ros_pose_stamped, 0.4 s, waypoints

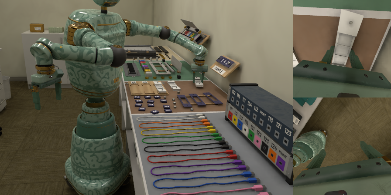R 160 -580 159, 0 0 -100, 0 -100 0, 110. L 559 459 27, 0 1 -100, 94 33 1, 48. Base. Camera 899 -1367 557, -35 87 -34, 92 38 3
right_pose: {position: {x: 0.1600, y: -0.5798, z: 0.1589}, orientation: {x: 1.000, y: 0.000, z: -0.001, w: 0.000}}
right_gripper: {position: 0.1100}
left_pose: {position: {x: 0.5587, y: 0.4591, z: 0.0266}, orientation: {x: -0.577, y: -0.817, z: -0.004, w: 0.000}}
left_gripper: {position: 0.0477}
base: {forward: 0.0000, left: 0.0000, turn_left: 0.000}

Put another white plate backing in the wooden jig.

right_pose: {position: {x: 0.1594, y: -0.5802, z: 0.1588}, orientation: {x: 1.000, y: 0.000, z: 0.000, w: 0.000}}
left_pose: {position: {x: 0.5086, y: 0.4122, z: 0.0650}, orientation: {x: -0.624, y: -0.781, z: 0.003, w: 0.007}}
left_gripper: {position: 0.0387}
